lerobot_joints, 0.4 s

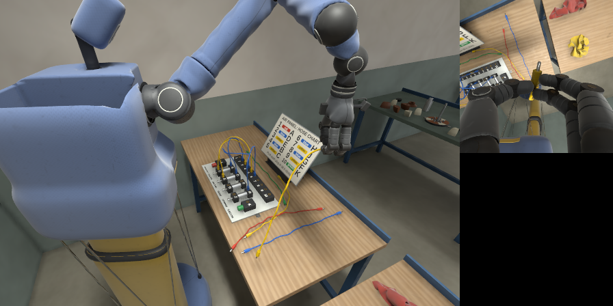R joints -34 140 -139 123 70 34 -95, -139 -738 1442, -1 -1 -100, -100 4 1, 2, tips 0 -16 160, 15 13 160, -15 4 161. Torso joints 923. Base. Camera -723 -418 1847, 82 -2 -57, -4 -100 -2
{"j1.pos": -34.1, "j2.pos": 139.8, "j3.pos": -138.9, "j4.pos": 123.0, "j5.pos": 69.6, "j6.pos": 34.0, "j7.pos": -95.4, "grip.pos": 1, "thumb_x.pos": 0.0, "thumb_y.pos": -16.2, "thumb_z.pos": 159.6, "index_x.pos": 15.2, "index_y.pos": 13.3, "index_z.pos": 159.6, "middle_x.pos": -15.2, "middle_y.pos": 3.6, "middle_z.pos": 161.3, "t1.pos": 922.7, "forward.pos": 0.0, "left.pos": 0.0, "turn_left.pos": 0.0}

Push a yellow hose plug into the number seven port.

{"j1.pos": -34.7, "j2.pos": 138.4, "j3.pos": -136.2, "j4.pos": 123.5, "j5.pos": 68.2, "j6.pos": 31.4, "j7.pos": -96.5, "grip.pos": 0, "thumb_x.pos": 0.0, "thumb_y.pos": -10.5, "thumb_z.pos": 156.3, "index_x.pos": 15.2, "index_y.pos": 10.2, "index_z.pos": 158.4, "middle_x.pos": -15.2, "middle_y.pos": -1.4, "middle_z.pos": 157.9, "t1.pos": 922.6, "forward.pos": 0.0, "left.pos": -0.1, "turn_left.pos": 0.0}
